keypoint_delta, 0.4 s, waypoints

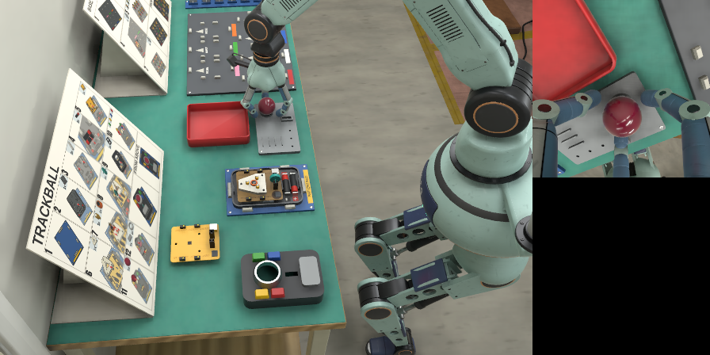R 6 943 994, 1 100 0, 83 -1 56, 52, tips 0 -35 146, 29 17 146, -30 17 146. Base. Camera 972, 0 78 63, 100 -1 0

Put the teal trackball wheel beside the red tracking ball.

R500468496496500497504500502t500500501i501500500m501499500 B500500500
